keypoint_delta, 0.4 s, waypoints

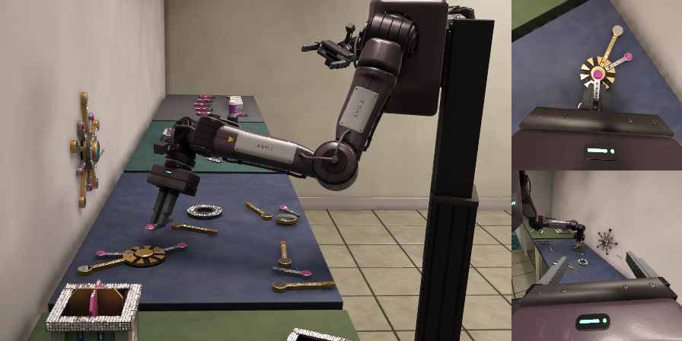R 208 141 1906, -65 7 -75, -71 -39 58, 110. L -204 460 1224, -29 86 -42, -83 0 56, 10. Base. Camera 539, 1 27 96, 100 -3 0

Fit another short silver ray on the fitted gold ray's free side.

R500500499500500501500499501 L444514422533500477521501497 B500500500
